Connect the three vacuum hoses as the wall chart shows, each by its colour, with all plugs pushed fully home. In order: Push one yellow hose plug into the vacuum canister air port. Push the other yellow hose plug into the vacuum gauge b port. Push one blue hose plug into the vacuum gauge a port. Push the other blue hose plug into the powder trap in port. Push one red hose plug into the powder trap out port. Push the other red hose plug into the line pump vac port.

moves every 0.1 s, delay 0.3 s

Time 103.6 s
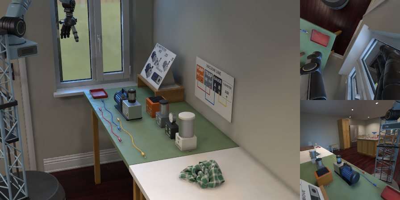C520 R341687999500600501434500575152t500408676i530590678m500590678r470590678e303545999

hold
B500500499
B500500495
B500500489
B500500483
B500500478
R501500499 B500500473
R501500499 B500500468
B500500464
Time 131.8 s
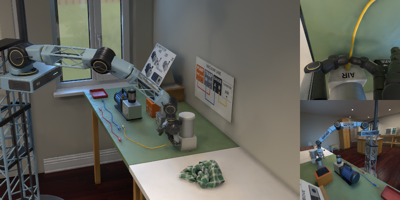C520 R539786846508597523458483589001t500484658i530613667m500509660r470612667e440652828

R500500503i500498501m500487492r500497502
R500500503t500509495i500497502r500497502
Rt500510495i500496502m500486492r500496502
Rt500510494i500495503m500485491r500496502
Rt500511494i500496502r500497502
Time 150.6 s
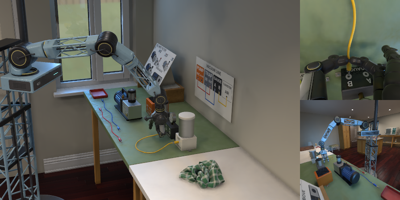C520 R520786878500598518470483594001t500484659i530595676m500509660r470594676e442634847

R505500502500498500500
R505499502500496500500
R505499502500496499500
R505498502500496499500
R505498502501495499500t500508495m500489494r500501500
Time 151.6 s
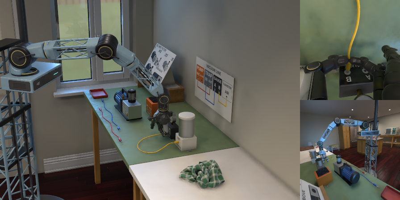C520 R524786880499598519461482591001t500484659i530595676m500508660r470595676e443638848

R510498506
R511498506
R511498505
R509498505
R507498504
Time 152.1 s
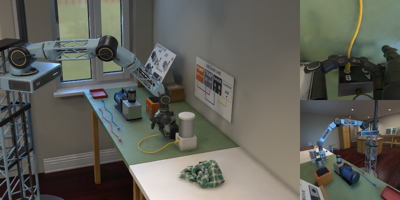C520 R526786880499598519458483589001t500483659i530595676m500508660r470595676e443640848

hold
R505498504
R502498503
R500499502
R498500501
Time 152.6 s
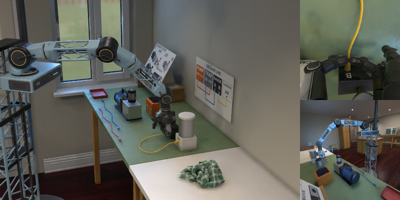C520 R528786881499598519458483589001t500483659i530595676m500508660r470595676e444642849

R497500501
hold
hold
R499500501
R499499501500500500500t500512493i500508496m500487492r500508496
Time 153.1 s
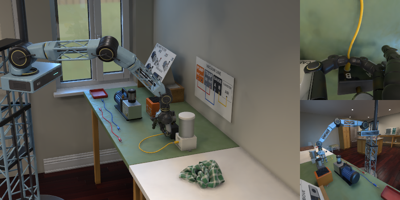C520 R527786881500598519458483589001t500483659i530595676m500507660r470595676e444641849

R497496501500503499500t500505496i500517491m500499497r500517491
R491493501500506499500t500497499i500522487m500510500r500527482
R478487502500513499500t500492500i500519487m500515500r500522484
R466482505499519498500t500490499i500514489m500516502
R458481509499524498500t500492498i500509493m500509501
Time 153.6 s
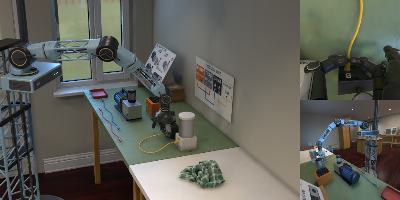C520 R527786881500598519460483590001t500483659i530602673m500508660r470602673e443640849

R453483512498526498500t500497499m500503501
R450487513498528498500
R449490516498528499500t500501500
R451493518498527499500
R454495520497526499500i500502498
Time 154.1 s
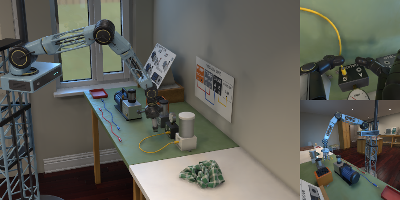C520 R509778885511598515495485599026t500474658i530625657m500523660r470624657e439615856

R457497521497525500500m500500499
R461499521497523500500
R465500521497521500500
R467501523497520500500
R469502525497519500500
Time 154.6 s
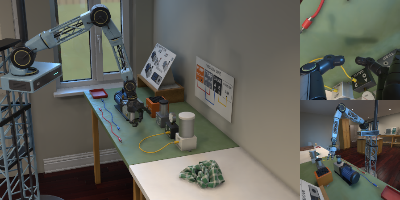C520 R483774894519598505544487589025t500474657i530623659m500523660r470624657e430599883

R470503526497519500500
R471506527497519501500
R472507528497519501500
R474511529497519500500e469516559
R475518531497520500500
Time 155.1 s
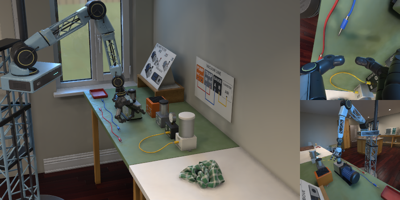C520 R466775906519598494575489565025t500474657i530623659m500523660r470624657e419597914

R479523527497518501500
R487523519498511501500
R494519509
R498514502500501500500
R499508501
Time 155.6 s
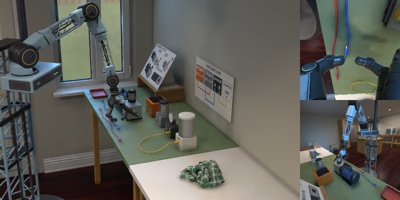C520 R452783922514598483594492534025t500474657i530623659m500523660r470624657e404607944

R499504501
hold
hold
hold
R502504499500502501500
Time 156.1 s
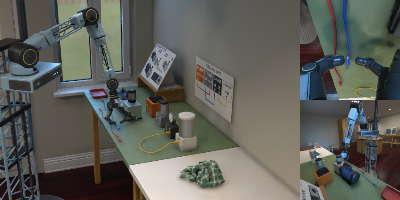C520 R450789924513598482595493531025t500474657i530623659m500523660r470624657e403614948

R503508497500505501500
R503510495500504501500
R501510494t500501500i500502498m500499500
R500508495t500505500m500495500
R500505497
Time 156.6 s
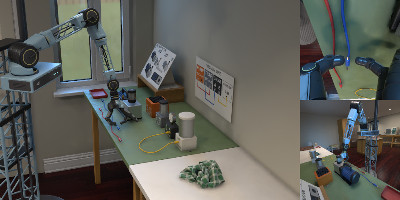C520 R451791924511598482596494527025t500474657i530623659m500523660r470624657e404616948

R499503498m500495500
R498501499t500503500m500495500
Rt500503500m500495500
Rt500503500m500495500
Rt500504500m500495500
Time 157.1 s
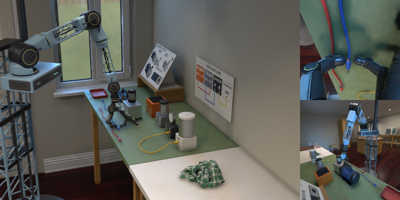C520 R451795922510598481596495526017t500478657i530622660m500519660r470624657e407619947

Rt500504500m500495500
Rt500504500m500495500
Rt500505500m500495500
Rt500503498i500502498m500496498r500500501
R500500500t500508496i500499501m500489494r500496504
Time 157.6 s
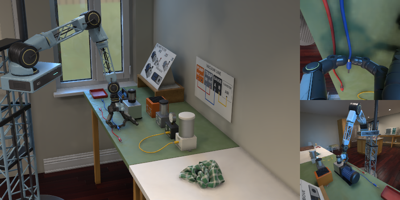C520 R451795921510598481596495526006t500482658i530622660m500511660r470624657e407619947

R500498499t500512493i500496504m500483489r500493506
R500494499t500513493i500493506m500481488r500493506
R500488500i500491506r500492506
R499484500i500492506r500492506
R499483500i500492505r500492506
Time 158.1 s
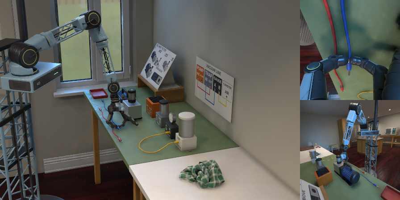C520 R451794921510598481596495526001t500484658i530620661m500509660r470621660e406618947

R500485499i500492505m500481488r500492505
R500491500r500492505
Rt500512493i500494504r500492505
R500500500i500495503r500492504
hold
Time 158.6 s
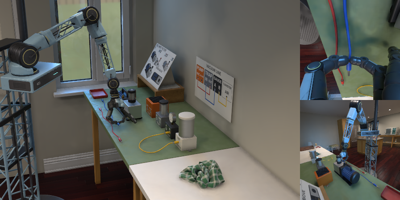C520 R451787921511598482596494526000t500485658i530607670m500509660r470610669e404611946

R500498499i500499500r500496502
R500492499i500499500r500495502
R501484497
R504472489i500497501
R509464478500499500500
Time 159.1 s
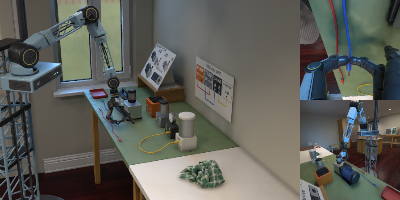C520 R451786921511598481596495526000t500485658i530600674m500509660r470599674e403611946

R515464465501498500500i500496501
R519471454501498501500
R521479447501497501500
R523485445501496500500
R523491444500496500500
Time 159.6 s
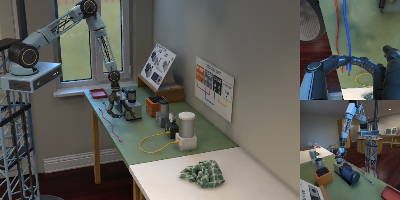C520 R454771912512598482596494528000t500485658i530597675m500509660r470595676e404597937

R523495443500496500500
R523497444501495500500
R523499446501494500500
R524501446501494500500
R523503447501493500500
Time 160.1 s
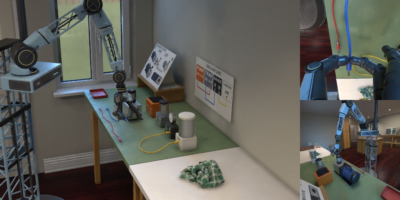C520 R467764882512598484594494535000t500485658i530595676m500509660r470595676e417589909

R524504445501492500500
R524505444502492500500
R525506444502492500500
R526507444501491499500
R526508445501490499500e505516442
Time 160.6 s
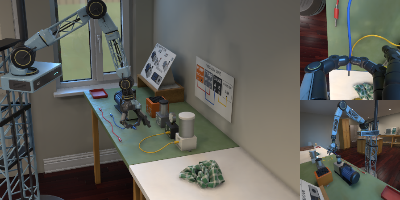C520 R480765853513598487588494547000t500485658i530595676m500509660r470595676e427591878

R526510446502490500500e504520443
R527510446502490500500e502523443
R528511446501489499500
R530512450501489499500
R531512455501490499500
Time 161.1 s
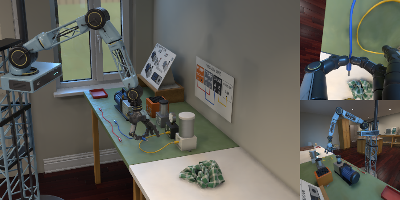C520 R494769823515599492579494561000t500485658i530595676m500509660r470595676e431600846

R526509474501492499500
R518505498501493499500
R510499526500488500500
R503497548500481500500
R498496557501476500500
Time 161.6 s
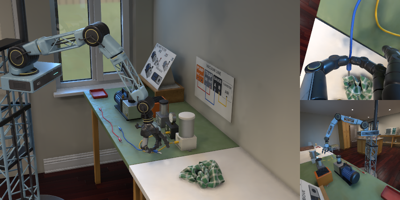C520 R510775798515599497566492575000t500486658i530595676m500509661r470595676e432615822

R495495556501473500500
R494495554501471500500
R493497555501471501500
R492499557501472502500
R491500559501474502500
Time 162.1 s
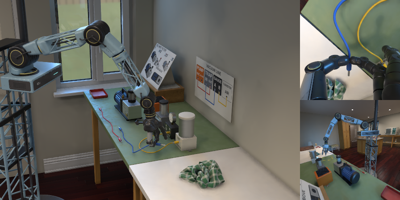C520 R511774821515599503534492594000t500486658i530595676m500509661r470595676e432613826

R490502560501480501500e506500522
R490505560501485501500e507501527
R492509560501489502500e509506532
R493514558501491502500
R498518554501492502500
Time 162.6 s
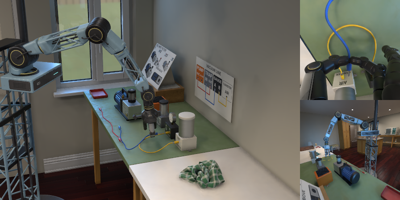C520 R506774853509599510485492599000t500486658i530595676m500509661r470595676e434611834

R505520549501494501500
R511518537500497501500
R514515524500498501500i500499501m500481488
R513509512t500510494m500483489
R510505505t500507496i500498501m500488493r500498501
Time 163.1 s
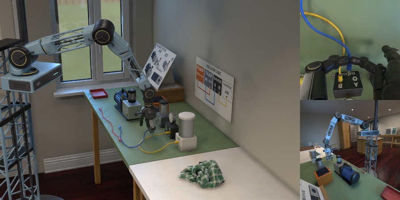C520 R505781883504599512469490594000t500486658i530595676m500509661r470595676e439619851

R506501502t500506497m500490494r500499501
hold
R501500500500500499500i500501500
Rr500500499
hold
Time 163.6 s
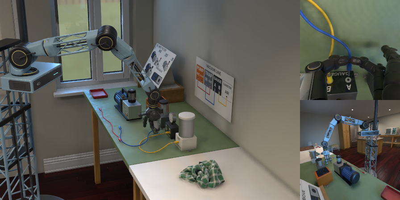C520 R510786891503599512467489594000t500486658i530593677m500509661r470594677e442627856

hold
R501499500500500501500
R503499501499501501500
R505499502499501501500
R504499502500501502500
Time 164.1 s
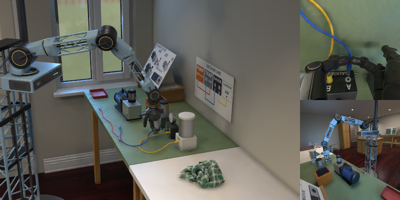C520 R511786891504599512467490594000t500485658i530594677m500509661r470593676e442627856

R504499501500501501500
R505499501500501500500
R505499502
R505499502
R505500501
